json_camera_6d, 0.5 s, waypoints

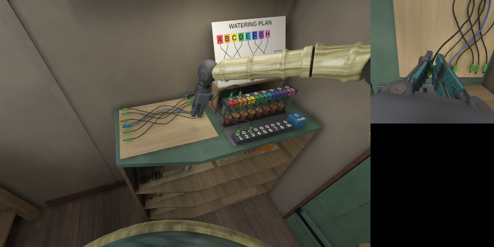R 56 -55 824, -15 64 75, -9 -76 64, 10. Base. Camera 1519, 0 -72 -70
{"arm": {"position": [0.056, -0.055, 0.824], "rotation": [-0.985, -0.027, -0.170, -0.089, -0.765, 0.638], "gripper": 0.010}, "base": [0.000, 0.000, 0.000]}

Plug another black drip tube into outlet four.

{"arm": {"position": [0.012, -0.127, 0.734], "rotation": [-0.812, -0.553, -0.188, 0.391, -0.754, 0.528], "gripper": 0.001}, "base": [0.000, 0.000, 0.001]}
